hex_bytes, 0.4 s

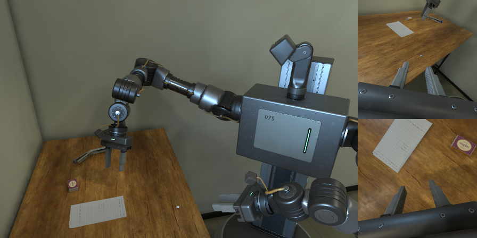R -240 613 853, -12 95 -30, -91 1 41, 50. L 123 573 617, -76 46 47, 55 4 84, 36. Camera 698, 0 44 90, 100 0 0

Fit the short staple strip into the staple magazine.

760CD87B57C286D8AF8AB93D8D7B3E8B752F6CCABA
